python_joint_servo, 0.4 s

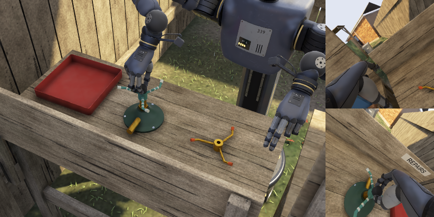R joints 133 51 -123 117 80 -64 68, 529 -213 152, 0 0 -100, 100 -1 0, 22, tips 15 28 124, 25 65 126, 5 65 125, -10 41 57, -22 41 52. L joints 98 67 -76 127 -123 79 -114, 529 248 202, 31 -3 -95, -95 -6 -30, 96, tips 15 12 123, 23 -106 124, 6 -106 125, -10 -40 66, -21 -39 60. Torso joints 594. Camera 1260 359 980, -59 -39 -71, -56 83 1
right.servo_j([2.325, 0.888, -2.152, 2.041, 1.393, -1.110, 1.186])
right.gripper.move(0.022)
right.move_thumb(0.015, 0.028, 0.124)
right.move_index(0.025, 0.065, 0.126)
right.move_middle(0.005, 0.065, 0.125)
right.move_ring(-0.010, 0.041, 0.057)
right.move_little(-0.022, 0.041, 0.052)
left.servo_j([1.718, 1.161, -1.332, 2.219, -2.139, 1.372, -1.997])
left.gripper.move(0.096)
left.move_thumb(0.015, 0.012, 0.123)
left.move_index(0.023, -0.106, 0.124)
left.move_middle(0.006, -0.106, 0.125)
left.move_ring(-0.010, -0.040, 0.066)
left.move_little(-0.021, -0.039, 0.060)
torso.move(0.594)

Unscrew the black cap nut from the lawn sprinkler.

right.servo_j([2.138, 1.034, -1.959, 1.893, 1.784, -0.949, 0.141])
right.gripper.move(0.007)
right.move_thumb(0.019, 0.066, 0.106)
right.move_index(0.021, 0.044, 0.118)
right.move_middle(0.005, 0.047, 0.116)
right.move_ring(-0.010, 0.042, 0.056)
right.move_little(-0.021, 0.041, 0.051)
left.servo_j([1.718, 1.163, -1.333, 2.220, -2.141, 1.371, -1.996])
left.move_middle(0.005, -0.106, 0.125)
